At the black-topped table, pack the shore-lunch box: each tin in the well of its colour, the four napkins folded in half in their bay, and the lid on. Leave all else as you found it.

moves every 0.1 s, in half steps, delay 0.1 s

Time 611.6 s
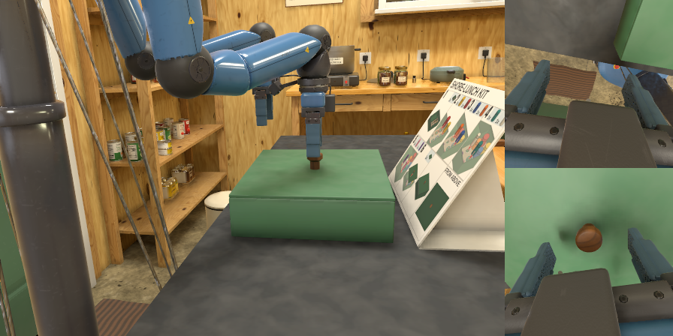C515 R531557482501600500482500402094e470509431 L505553550500600500480500402094e430505525

R484462499
R473474500
R464482501
R468486502
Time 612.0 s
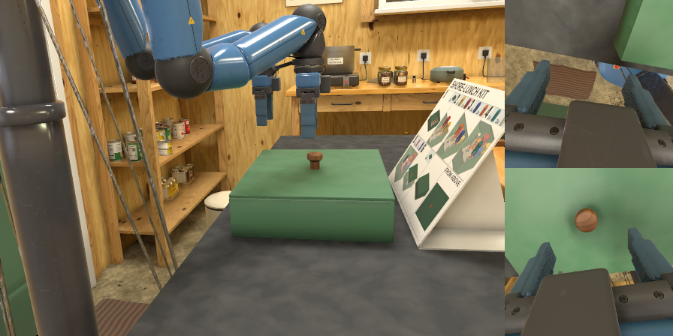C515 R527548483501600500482500402094e469509431 L505553550500600500480500402094e430505525

R475492500
R487496500
hold
L500500500
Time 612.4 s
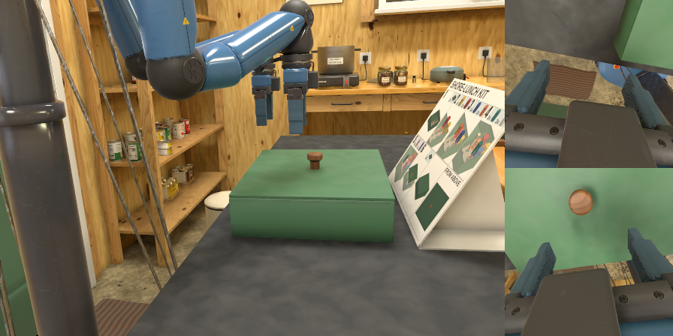C515 R522546483501600500482500402094e467509429 L505552550500600500480500402094e430505525

hold
hold
hold
hold
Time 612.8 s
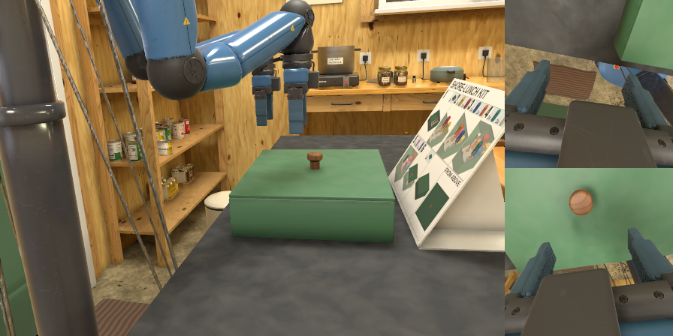C515 R522546483500600500482500402094e467509429 L505553550500600500480500402094e430505525

hold
hold
hold
hold
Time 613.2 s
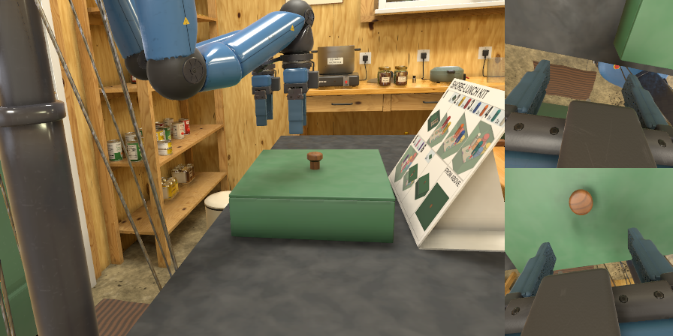C515 R522546483500600500482500402094e467509429 L505553550500600500480500402094e430505525

hold
hold
hold
hold
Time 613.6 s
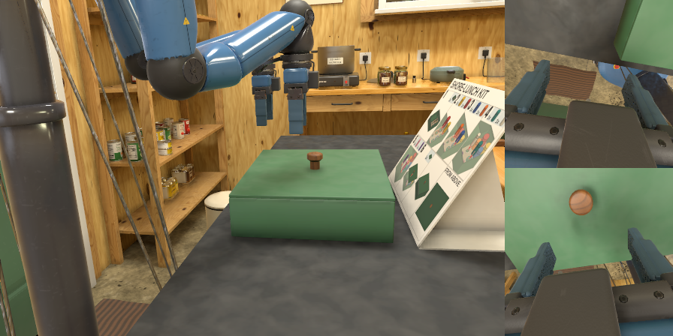C515 R522546483500600500482500402094e467509429 L505553550500600500480500402094e430505525

done
